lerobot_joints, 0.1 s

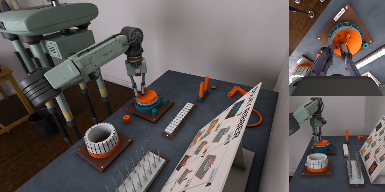R joints 61 104 -63 133 119 -100 -58, 527 51 107, -1 0 -100, 70 71 -1, 19. Torso joints 578. Base. Camera 983 -438 516, -55 62 -55, 79 60 -11
{"j1.pos": 60.6, "j2.pos": 103.6, "j3.pos": -63.1, "j4.pos": 132.5, "j5.pos": 118.9, "j6.pos": -99.7, "j7.pos": -57.7, "grip.pos": 15, "t1.pos": 578.3, "forward.pos": 0.0, "left.pos": 0.0, "turn_left.pos": 0.0}

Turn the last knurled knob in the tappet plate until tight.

{"j1.pos": 60.1, "j2.pos": 103.4, "j3.pos": -63.0, "j4.pos": 132.5, "j5.pos": 118.7, "j6.pos": -100.2, "j7.pos": -87.3, "grip.pos": 16, "t1.pos": 577.7, "forward.pos": 0.0, "left.pos": 0.0, "turn_left.pos": 0.0}
